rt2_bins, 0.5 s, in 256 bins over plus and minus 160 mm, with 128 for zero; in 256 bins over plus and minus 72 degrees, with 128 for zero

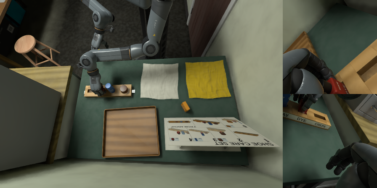R 371 -88 75, 1 2 -100, 100 -1 1, 64, tips 16 6 124, 27 87 125, 6 87 124, -16 87 121. L 588 96 56, -8 6 -100, -79 -61 2, 25, tips 17 -25 124, 25 -66 125, 6 -67 125, -14 -59 121. Base. Camera 593 567 827, -18 -29 -94, -63 77 -12

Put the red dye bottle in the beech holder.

0 128 128 128 128 128 128 84 128 128 128 128 128 128 128 128 128 128 128 128 128 128 138 128 128 128 170 127 142 131 128 118 130 128 121 129 128 125 128 128 128 128
